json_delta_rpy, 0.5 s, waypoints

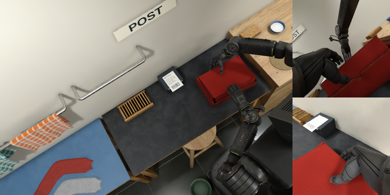R 539 -211 86, -41 51 -76, 90 8 -43, 63, tips 14 2 104, 18 78 105, 3 77 105, -10 73 102, -23 73 92. L 374 -169 123, 58 -22 -78, -73 29 -62, 43, tips 13 -12 104, 18 -67 105, 4 -68 106, -10 -68 102, -23 -69 92. Base. Camera 138 340 1502, 38 -10 -92, -67 -72 -19

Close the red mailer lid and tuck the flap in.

{"right": {"position": {"x": -1.7, "y": 0.6, "z": -2.2}, "rotation": {"roll": 0.0, "pitch": -0.1, "yaw": 0.0}, "grip": 0.74, "thumb": {"thumb_x": -1.9, "thumb_y": 2.5, "thumb_z": 0.3}, "index": {"index_x": 0.0, "index_y": -1.5, "index_z": 0.3}, "middle": {"middle_x": 0.0, "middle_y": -1.6, "middle_z": 0.0}, "ring": {"ring_x": 0.0, "ring_y": -0.3, "ring_z": 0.0}, "little": {"little_x": 0.0, "little_y": 0.2, "little_z": 0.0}}, "left": {"position": {"x": 8.4, "y": -1.9, "z": -5.3}, "grip": 0.54, "thumb": {"thumb_x": -0.1, "thumb_y": 0.1, "thumb_z": 0.0}, "middle": {"middle_x": -0.5, "middle_y": -0.4, "middle_z": -0.1}, "ring": {"ring_x": 0.0, "ring_y": 0.2, "ring_z": 0.0}, "little": {"little_x": 0.0, "little_y": -0.8, "little_z": 0.0}}}
